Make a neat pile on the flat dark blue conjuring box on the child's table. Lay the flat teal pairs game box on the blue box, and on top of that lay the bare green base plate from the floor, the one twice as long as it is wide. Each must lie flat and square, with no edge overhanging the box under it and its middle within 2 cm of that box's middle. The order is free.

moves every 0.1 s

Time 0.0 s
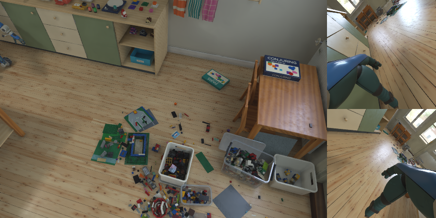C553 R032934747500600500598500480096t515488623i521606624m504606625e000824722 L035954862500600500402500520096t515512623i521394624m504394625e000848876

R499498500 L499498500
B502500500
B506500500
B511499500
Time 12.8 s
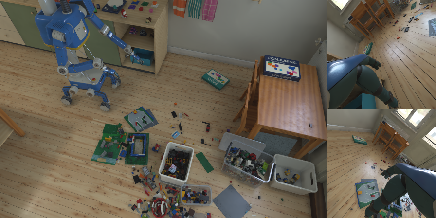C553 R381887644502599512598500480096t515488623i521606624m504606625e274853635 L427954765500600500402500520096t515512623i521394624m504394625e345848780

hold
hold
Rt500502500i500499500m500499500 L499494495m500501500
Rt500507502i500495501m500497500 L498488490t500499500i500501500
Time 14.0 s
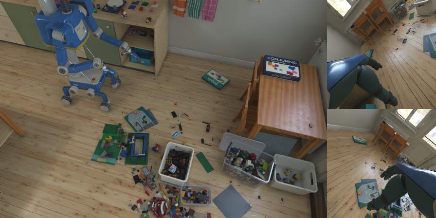C553 R381887643502599512598500480083t515499625i521596626m504598625e274853635 L423923739500600500402500520095t515509624i521401626m504397625e326854777

Rt500501499i500497499m500495500 L495459464t500499500i500497499m500501500e500501496
Rt500503499i500497499m500495500 L495458464e505500498
Rt500504500i500496500m500495500 L495458464i500501500m500501500e508500495
Rt500505500i500494500m500495500 L495459466m500501500e511499493
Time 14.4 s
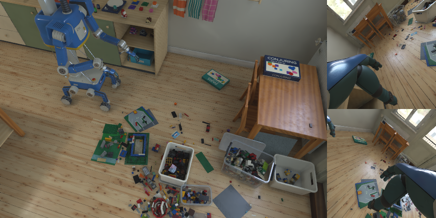C553 R381887643502599512598500480074t516502624i521591625m504591625e274853635 L421906723500600500402500520094t515507624i521399626m504398625e327854775

Rt500505500i500495500m500495500 L495463468e513498494
Rt500507500i500496500m500498500 L496469474i500499500e517496500
Rt500516499i500490500m500495499 L497477481i500499500e515496500
Rt500503500i500497500m500498500 L498485488
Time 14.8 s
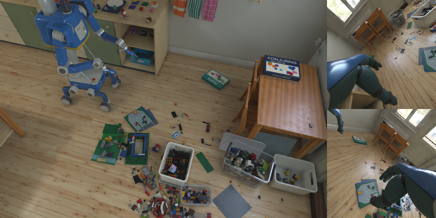C553 R381887643502599512598500480059t516511624i521584625m504587625e274853635 L420895714500600500402500520094t515508624i521398626m504399625e333853774

Rt500510500i500492500m500494500 L499492494
Rt500494500i500503500m500499500
hold
Rm500501500
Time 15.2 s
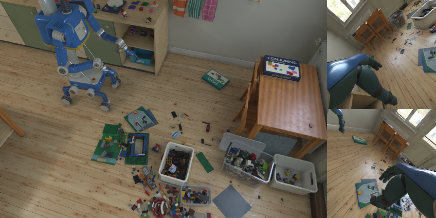C553 R381887643502599512598500480058t515511624i521583625m504584625e274853635 L420893712500600500402500520094t515508624i521399626m504399625e334853773

Ri500502500
hold
L499498500
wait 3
L500498500e497501496
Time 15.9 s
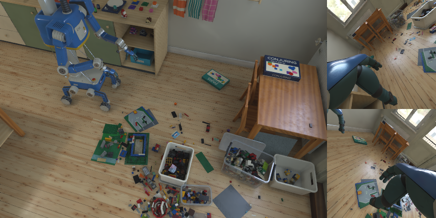C553 R381887643502599512598500480060t515509624i521584625m504584625e274853635 L419893712500600500402500520094t515508624i521399626m504399625e334853773

Le491504488
Le487505482
L499499501e489504486
Le495501493
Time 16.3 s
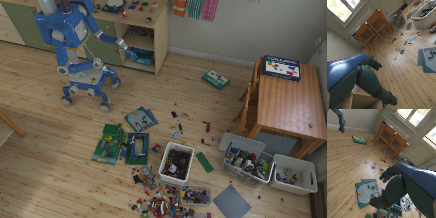C553 R381887643502599512598500480060t515509624i521584625m504584625e274853635 L419893712500600500402500520094t515508624i521399626m504399625e330855767

hold
hold
hold
B501500500
B505501503
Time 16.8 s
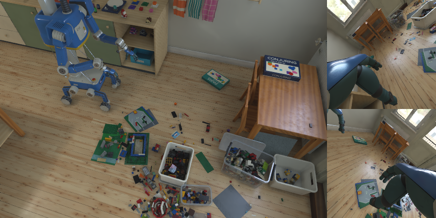C553 R381887643502599512598500480060t515509624i521584625m504584625e274853635 L420893712500600500402500520094t515508624i521399626m504399625e329855767

B514502508
B525504515
B536507521
B544509527
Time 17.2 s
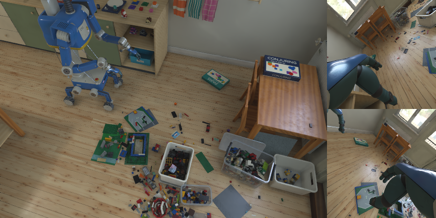C553 R393887647502599512599500484060t515509624i521584625m504584625e287853634 L429893717500600500401500516094t515508624i521399626m504399625e337855769

B552510532
B559511536
B563512538
B565513539
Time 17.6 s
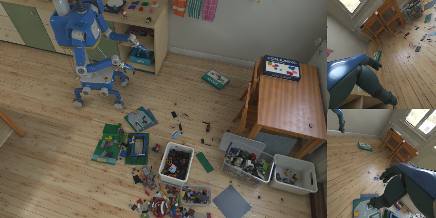C553 R425887659501599512600500495060t515509624i521584625m504584625e321853636 L453893733500600500400500505094t515508624i521399626m504399625e356855774

B565513540
B563513539
B559512537
B554511533
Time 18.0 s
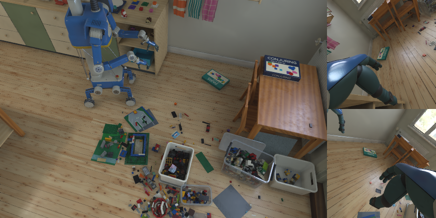C553 R458887677499599512600500506060t515509624i521584625m504584625e357853641 L477893753500600500400500494094t515508624i521399626m504399625e376855783

B546509528
B537507522
B526504516
B515502509
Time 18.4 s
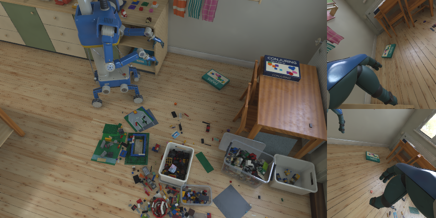C553 R477887689498599512599501513060t515509624i521584625m504584625e378853646 L491893767499600500401499487094t515508624i521399626m504399625e388855789

B508500504
B512495504
B526488508
B538483511
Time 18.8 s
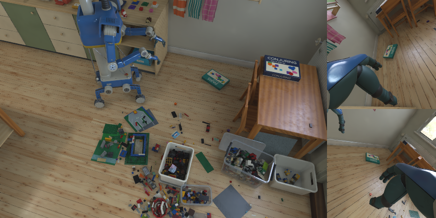C553 R481886690499599512599499515060t515509624i521584625m504584625e387853645 L494892768500600500401500485094t515508624i521399626m504399625e393855788

B542482512
B537484511
B524490507
B511495503
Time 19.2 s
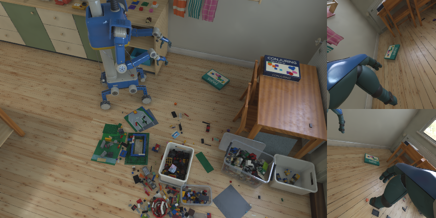C553 R501888689497599512598501518060t515509624i521584625m504584625e405853642 L511893767499600500402499482094t515508624i521399626m504399625e407855785

B512493500
B523486500
B533479500
B533479500
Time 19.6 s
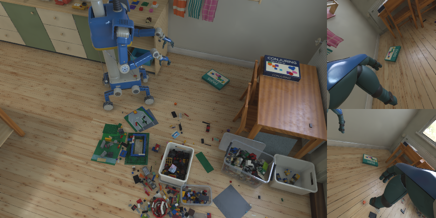C553 R510887686498599511598500518060t515509624i521584625m504584625e415853638 L521893765500600499402500482094t515508624i521399626m504399625e417855781

B524485500
B511493498
B510497489
B521496475
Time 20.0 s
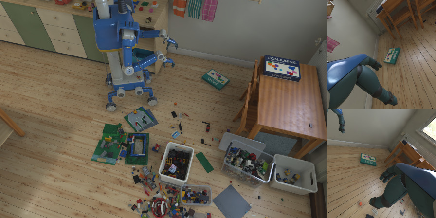C553 R518887681498599512599500517060t515509624i521584625m504584625e422853635 L530892759500600500401500483094t515508624i521399626m504399625e426855778

B536492460
B548487449
R502501498 B555484441
B556483438
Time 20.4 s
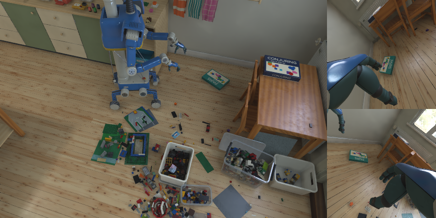C553 R531887667499599512600500505060t515509624i521584625m504584625e431853631 L551893743500600500400500495094t515508624i521399626m504399625e455855772

B554484439
B549486446
B540489456
B528493470
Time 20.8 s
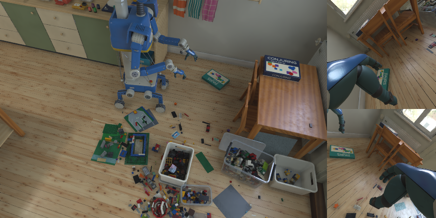C553 R546887639501599512599500486060t515509624i521584625m504584625e439853624 L580893710499600500401499514094t515508624i521399626m504399625e486855759

B513497485
B504500494
B504502492
B510502485
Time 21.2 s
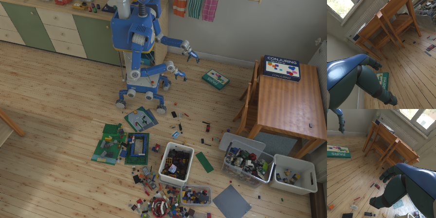C553 R546887635502599512599500483060t515509624i521584625m504584625e440853624 L583892704500600500401500517094t515508624i521399626m504399625e492855757

B516502477
B520503470
B525504462
B529504456
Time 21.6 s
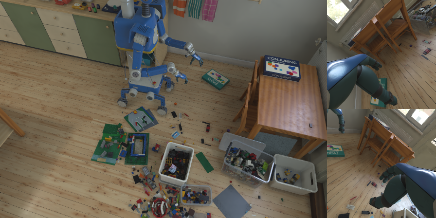C553 R549887626503599512597500474060t515509624i521584625m504584625e442853624 L592893692500600500403500526094t515508624i521399626m504399625e506855752

B534504449
B537505443
B540505439
B544505434
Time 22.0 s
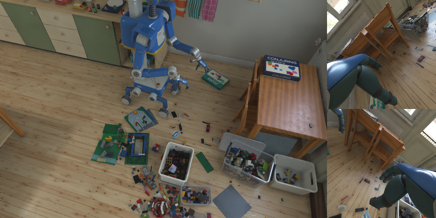C553 R551887609505599511591500459060t515509624i521584625m504584625e445853625 L605893667500600500409500541094t515508624i521399626m504399625e529855741

B548506429
B549506426
B551506422
B553505419
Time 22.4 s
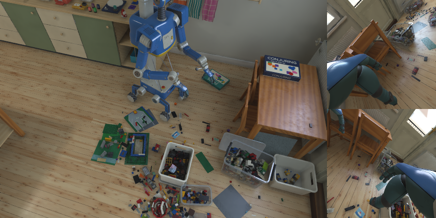C553 R550887587507599510580500440060t515509624i521584625m504584625e450853625 L615893632500600500420500560094t515508624i521399626m504399625e557855720

B555505417
B556506416
B556506415
B556506415
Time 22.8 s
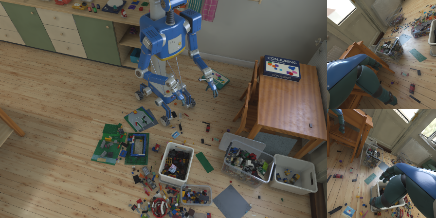C553 R542887562509599508562500421060t515509624i521584625m504584625e455853624 L616893589500600500438500579094t515508624i521399626m504399625e583855689

B555506416
B554506419
B553505420
B551505423
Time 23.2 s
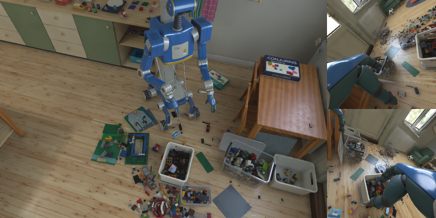C553 R528887540511599505541500409060t515509624i521584625m504584625e460853622 L607893548500600500460500591094t515508624i521399626m504399625e599855653

B549505426
B547506428
B543505434
B540505440
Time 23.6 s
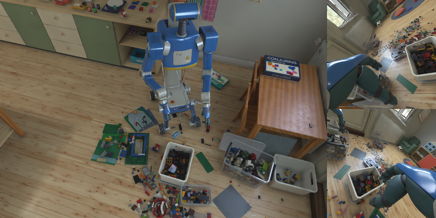C553 R513887525512599503520500402060t515509624i521584625m504584625e463853620 L591893516500600501480499598094t515508624i521399626m504399625e606855620

B538505444
B533505449
B529504456
B524503462
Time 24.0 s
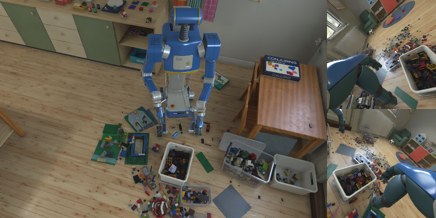C553 R499887516512599501505500400060t515509624i521584625m504584625e465853617 L576893495500600500495500600094t515508624i521399626m504399625e607855596

B520503470
B515502477
B510502484
B505501492
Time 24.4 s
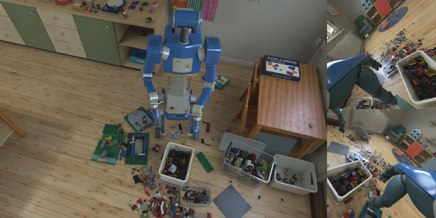C553 R492887512512599500497500400060t515509624i521584625m504584625e466853616 L567893486500600500503500600094t515508624i521399626m504399625e605855584

hold
hold
hold
hold
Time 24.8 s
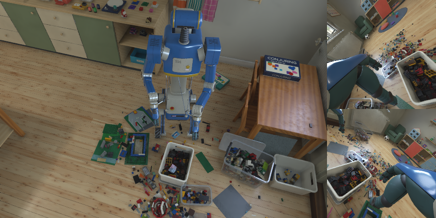C553 R492887512512599500497500400060t515509624i521584625m504584625e466853616 L566893485500600500503500600094t515508624i521399626m504399625e605855583

L503499500500502500500e508499498
L507499500500505500500e516497496
L512500499500508500500e522496496
L517501499500511500500
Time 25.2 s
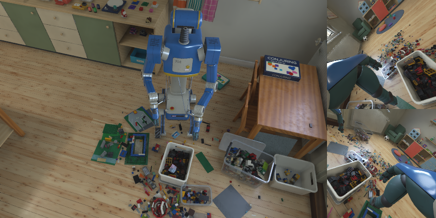C553 R492887512512599500497500400060t515509624i521584625m504584625e466853616 L569893485500600500510500600094t515508624i521399626m504399625e611854582

L521501499500514500500
L525501498500517501500
L526502498500518501500
L526502498500517500500
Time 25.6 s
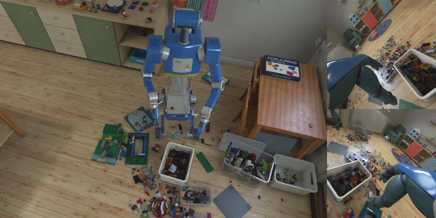C553 R492887512512599500497500400060t515509624i521584625m504584625e466853616 L579895484500600500533500595094t515508624i521399626m504399625e625850581

L526501499500517500500
L526501499500517500500
L526501498500518500500
L526502498500518501500
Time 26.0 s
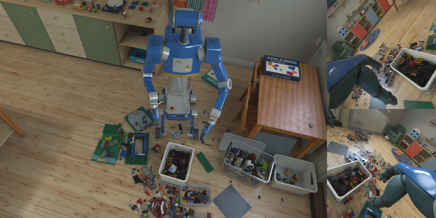C553 R492887512512599500497500400060t515509624i521584625m504584625e466853616 L590896483501600500556499583094t515508624i521399626m504399625e638843578

L525502498500517501500
L525501498500517500500
L525501498500517500500
L525502498500517500500
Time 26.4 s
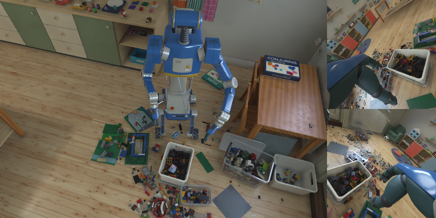C553 R492887512512599500497500400060t515509624i521584625m504584625e466853616 L600897482500600500573500569094t515508624i521399626m504399625e645836573

L523501499500516500500
L519500499500513500500
L513500500500509500500
L508499500500506500500
